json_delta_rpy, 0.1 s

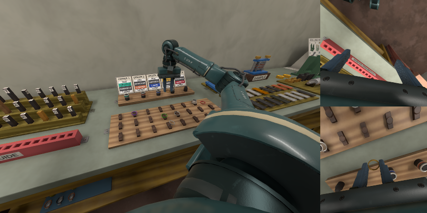R 428 -502 66, 0 1 -100, 58 81 1, 27. L 427 196 207, 0 0 -100, 0 100 0, 110. Base. Head -48 35. Camera 89 -65 333, 55 -60 -57, -74 -67 0

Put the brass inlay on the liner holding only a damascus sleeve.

{"right": {"position": {"x": 7.6, "y": -21.6, "z": -1.4}, "grip": 0.23}}
